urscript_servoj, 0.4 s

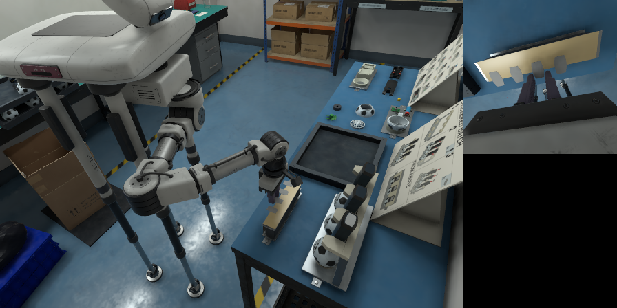R joints 87 92 -88 134 93 -90 62, 565 -118 891, 0 0 -100, -26 -97 0, 21. Torso joints 619. Base. Camera 689 -716 1631, -29 69 -66, 95 31 -10
servoj([1.5175, 1.6088, -1.5389, 2.3366, 1.6221, -1.5700, 1.0796])
rq_move(206)
set_torso([0.619])
set_base([0.000, 0.000, 0.0000])

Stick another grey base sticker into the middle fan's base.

servoj([1.4919, 1.6723, -1.4320, 2.2713, 1.7437, -1.6146, 1.1186])
rq_move(208)
set_torso([0.620])
